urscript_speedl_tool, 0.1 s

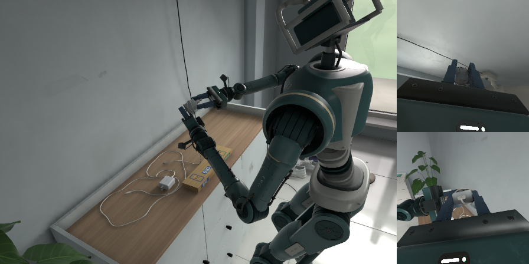R -45 500 1112, -90 0 -44, -42 -29 86, 45. L -107 529 1090, -43 -32 85, -25 -86 -45, 27. Base. Camera 809, -4 50 86, 100 8 0

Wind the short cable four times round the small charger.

speedl(in_tool([0.000, 0.000, 0.000, 0.00, 0.00, 0.00]), a=5) # right
rq_move(244) # right
speedl(in_tool([0.003, -0.004, 0.034, -0.02, 0.03, -0.04]), a=5) # left
rq_move(255) # left
set_base([0.000, 0.000, 0.00])
